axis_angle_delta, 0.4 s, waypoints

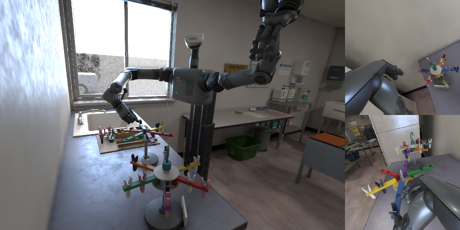R 502 -27 204, -68 26 -69, 46 88 -12, 23, tips 17 20 116, 26 76 120, 6 44 74, -13 41 65. L 441 606 580, 0 0 -100, -100 0 0, 96, tips 17 13 122, 29 -106 123, 6 -107 125, -18 -107 121. Base. Camera 1023 818 535, -67 -69 -28, -73 68 6

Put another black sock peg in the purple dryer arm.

right position: 0.0 0.0 0.0; gripper: 7.0; thumb: 0.1 -3.2 0.6; index: 0.3 2.9 0.3; middle: 0.0 0.0 0.1; ring: 0.0 0.0 0.1
left position: 0.0 0.0 0.0
